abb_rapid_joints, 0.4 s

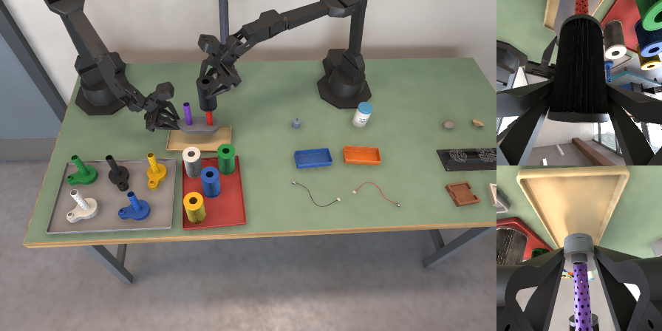R joints 37 -2 132 60 38 -97, 284 -166 884, 0 67 -74, -100 3 2, 31. L joints 67 15 79 -1 39 1, 292 -64 1041, 30 -66 -69, 91 41 1, 53. Camera 1017 3 1725, -55 5 -83, 6 100 3
T_ROB_R: MoveAbsJ [36.9,-1.7,132.2,60.4,37.7,-96.9], vmax, fine, tool0;
T_ROB_R: g_MoveTo 31.1;
T_ROB_L: MoveAbsJ [66.8,15.0,79.0,-1.2,39.5,1.2], vmax, fine, tool0;
T_ROB_L: g_MoveTo 52.9;

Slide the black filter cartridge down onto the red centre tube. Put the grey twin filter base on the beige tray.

T_ROB_R: g_MoveTo 21.1;
T_ROB_L: MoveAbsJ [66.8,15.0,79.9,-1.2,38.7,1.2], vmax, fine, tool0;
T_ROB_L: g_MoveTo 42.9;
